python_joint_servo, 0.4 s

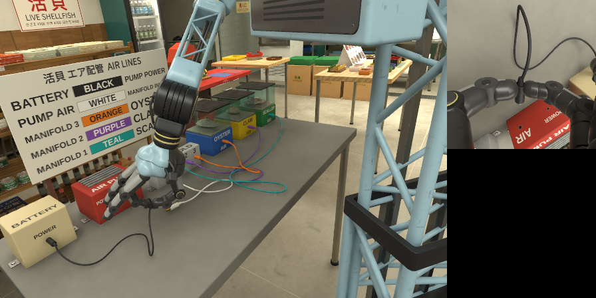R joints -12 89 46 124 -145 47 67, 285 480 100, 5 38 -92, -10 92 37, 5, tips 0 -16 156, 30 97 176, 0 12 159, -30 95 177. Torso joints 845. Base. Camera -368 440 517, 89 -22 -41, -28 -96 -8
arm.servo_j([-0.204, 1.561, 0.806, 2.161, -2.533, 0.821, 1.164])
arm.gripper.move(0.005)
arm.move_thumb(0.000, -0.016, 0.156)
arm.move_index(0.030, 0.097, 0.176)
arm.move_middle(0.000, 0.012, 0.159)
arm.move_ring(-0.030, 0.095, 0.177)
torso.move(0.845)
base.move(0.000, 0.000, 0.000)

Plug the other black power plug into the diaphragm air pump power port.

arm.servo_j([-0.139, 1.595, 0.755, 1.910, -2.558, 0.276, 0.708])
arm.gripper.move(0.000)
arm.move_thumb(0.000, 0.001, 0.145)
arm.move_middle(0.000, -0.017, 0.139)
arm.move_ring(-0.030, 0.095, 0.176)
